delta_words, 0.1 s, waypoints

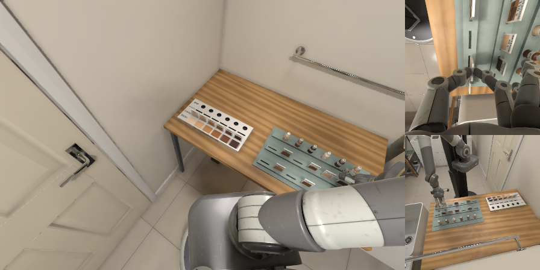R 606 787 208, 7 99 9, 56 -12 82, 0, tips 0 -13 175, 30 109 169, 0 10 177, -30 109 169. Base. Camera 893, 0 84 55, 100 0 0

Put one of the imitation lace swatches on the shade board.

R left 52 up 42 away 44 tipaway 0t500512495i500490506m500481491r500490506 B500500499
